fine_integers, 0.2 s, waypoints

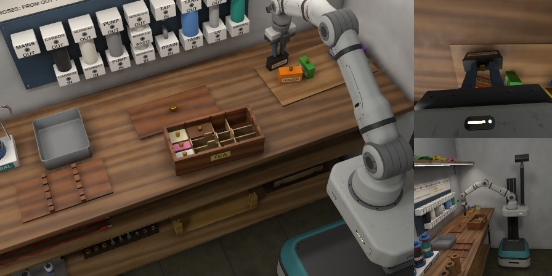R 61 -683 82, 0 0 -100, -99 -15 0, 25. Base. Camera 822 657 1463, -20 -59 -78, -93 36 -3
6077,-68321,8240,-23760,20497,54,2478,0,0,0

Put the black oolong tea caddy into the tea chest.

6078,-68297,7639,-23768,20502,39,678,5,-1,3
